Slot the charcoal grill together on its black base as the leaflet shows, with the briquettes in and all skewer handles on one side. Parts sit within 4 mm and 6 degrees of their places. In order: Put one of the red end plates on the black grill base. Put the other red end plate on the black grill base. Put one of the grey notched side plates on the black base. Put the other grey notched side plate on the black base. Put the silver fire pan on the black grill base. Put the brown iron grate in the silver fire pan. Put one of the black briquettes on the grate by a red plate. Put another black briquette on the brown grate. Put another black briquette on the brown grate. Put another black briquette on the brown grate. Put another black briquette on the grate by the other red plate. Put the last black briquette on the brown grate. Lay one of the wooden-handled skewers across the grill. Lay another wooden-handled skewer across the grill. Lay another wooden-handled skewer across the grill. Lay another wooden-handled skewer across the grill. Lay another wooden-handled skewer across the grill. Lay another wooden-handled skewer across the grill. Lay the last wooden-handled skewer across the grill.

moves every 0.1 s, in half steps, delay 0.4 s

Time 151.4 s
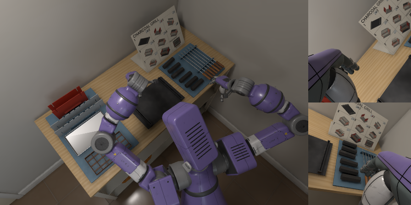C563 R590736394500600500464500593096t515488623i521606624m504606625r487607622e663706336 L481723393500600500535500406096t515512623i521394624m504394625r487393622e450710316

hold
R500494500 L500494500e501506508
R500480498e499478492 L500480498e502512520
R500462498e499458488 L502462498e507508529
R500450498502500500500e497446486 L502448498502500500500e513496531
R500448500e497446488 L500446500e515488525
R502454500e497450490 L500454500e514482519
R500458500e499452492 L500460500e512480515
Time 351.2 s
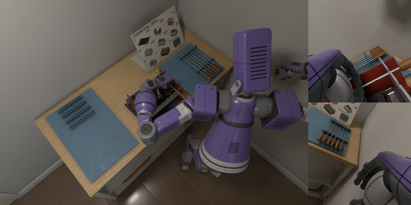C563 R688740423500600500451500587028t515525624i523569625m506568625r490540566e734717341 L531774427534592521435539434000t518462606i520448608m507455563r490458556e497730331

Lt500501500i500499500
L500498500t500501500
L500498500t500502500i500498500
L500494500t500503500i500497500
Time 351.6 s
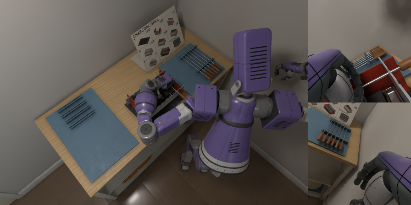C563 R688740423500600500451500587028t515525624i523569625m506568625r490540566e734717341 L531774427534592521435539434000t518462606i520448608m507455563r490458556e497730331

L502478502t500506501i499491500m500501503r500501503
L507462509498500502500t500507500i499490500m500501506r500501505
L530460535493500509500t500504500i498493500r500502506
L557472563489500515500t500501500m500500506r500501506
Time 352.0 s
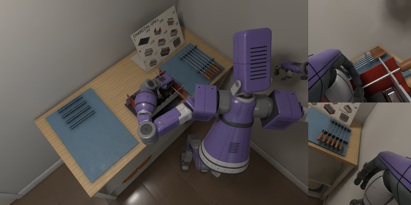C563 R688740423500600500451500587028t515525624i523569625m506568625r490540566e734717341 L531773427534592521435539434000t518464606i520446608m507455563r490458556e497730331

L575488583486502518500i499499500m500500506
L581500588486502518500r500500503
L583508588488500517500
L583510588488500519500
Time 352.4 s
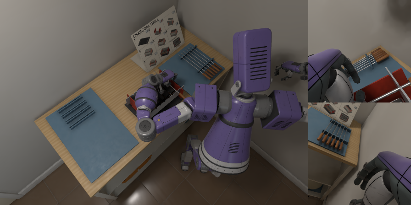C563 R688740423500600500451500587028t515525624i523569625m506568625r490540566e734717341 L536766433529594516433532433008t518470606i518437608m507456569r490460563e492723339

L581510588488500519500
L579510591488500519500
L577512589488498519500e545526668
L579512591486500521500e563516665
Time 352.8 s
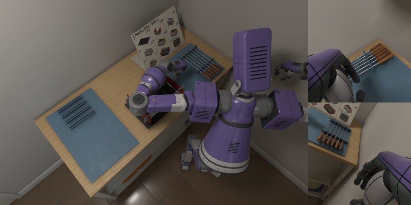C563 R688740423501600500451500587028t515525624i523569625m506568625r490540566e734717341 L553768451516599506429516431008t518469606i518436608m507456574r490460566e484719373

L579512591486500521500e575508647
L579514589486500520500e590506636
L579512589488500519500
L579516589488500521500
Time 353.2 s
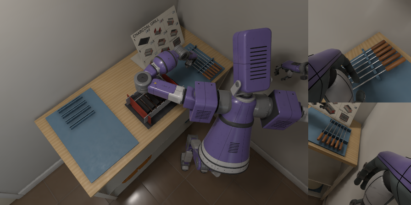C563 R688740423501600500451500587028t515525624i523569625m506568625r490540566e734717341 L569770469502600496428499431008t518469606i518436608m507456574r490460566e493724408

L577522589488500521500
L575536585488502519500
L564552574490502517500
L552568561491500515500
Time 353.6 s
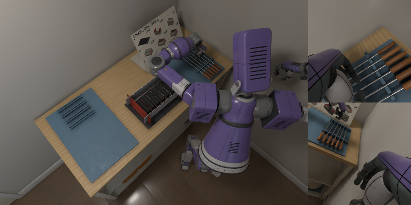C563 R688740423501600500451500587028t515525624i523569625m506568625r490540566e734717341 L586773486489598486429482432008t518469606i518436608m507456574r490460566e514725433

L528568537e568522521
L510556519500500504500e533514509
L499532506e508510501
hold
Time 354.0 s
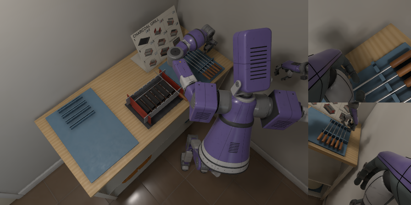C563 R689740423501600500451500587028t515525624i523569625m506568625r490540566e734717341 L600782501477594477432467435008t518469606i518436608m507456574r490460566e540728447

hold
L498500502500500500500
hold
hold
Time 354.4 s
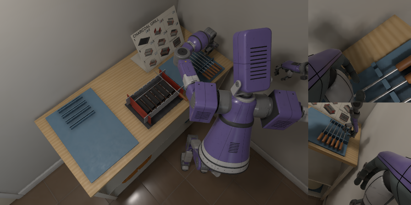C563 R688740423500600500451500587028t515525624i523569625m506568625r490540566e734717341 L602790503475594477432466435008t518469606i518436608m507456574r490460566e544731448

L498514498
L498528498
L498538498
L500534500
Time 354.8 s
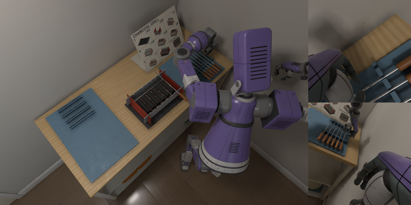C563 R688740423500600500451500587028t515525624i523569625m506568625r490540566e734717341 L601790504475594477432466435008t518469606i518436608m507456574r490460566e544731448

L500522500
hold
hold
hold
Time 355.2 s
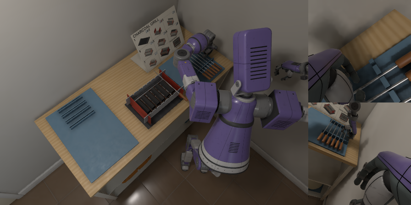C563 R688740423500600500451500587028t515525624i523569625m506568625r490540566e734717341 L601797503475594476432466435008t518469606i518436608m507456574r490460566e544734447

Lt500495500i501505500
hold
Li501505500
Li500505500
Li500505500
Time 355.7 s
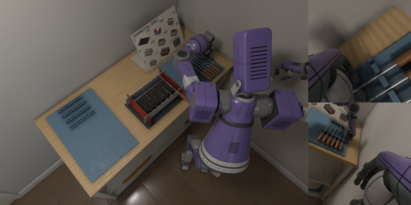C563 R688740423500600500451500587028t515525624i523569625m506568625r490540566e734717341 L601798503475594477432466435007t518469606i518437608m507456574r490460566e544735447

Lt500499500i500505500
Lt500498500i501505500
Lt500497500
Lt500501500i500501500
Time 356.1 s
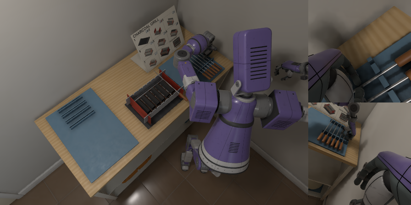C563 R688740423500600500451500587028t515525624i523569625m506568625r490540566e734717341 L601797503475594477432466435000t518464606i519444608m507456574r490460566e544735447

Lt500497498i500504497m500500499r500500499
Lt501492495i501508494m500500497r500500497
Lt501489494i502510493
Lm500500497r500500497
